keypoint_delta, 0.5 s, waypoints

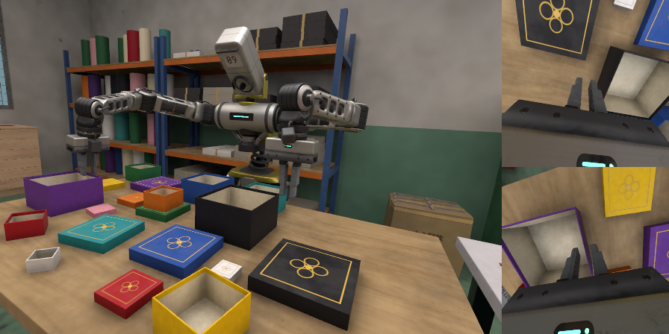R -534 199 814, -13 99 8, 49 -1 87, 22. L 95 159 555, 0 100 0, -88 0 48, 14. Base. Camera 1097, 1 19 98, 100 -5 0

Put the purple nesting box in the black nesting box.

R500504500 L500500500 B500500500
